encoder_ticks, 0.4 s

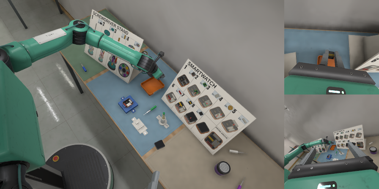R joints 25 40 33 120 -80 89 4, 493 -387 483, 62 76 -21, 67 -65 -37, 110. L joints 73 31 -92 76 -134 57 66, 791 204 82, 57 5 -82, 10 -100 0, 20. Torso joints 735. Base. Camera 389 -402 1021, 21 48 -85, 92 -40 1
2329,2508,2420,3418,1133,3058,2099,110,2876,2403,1002,2911,518,2696,2794,20,735,0,0,2048

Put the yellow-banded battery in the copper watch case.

2330,2509,2419,3418,1132,3057,2099,110,2861,2463,986,3158,429,2852,2992,17,735,0,0,2048
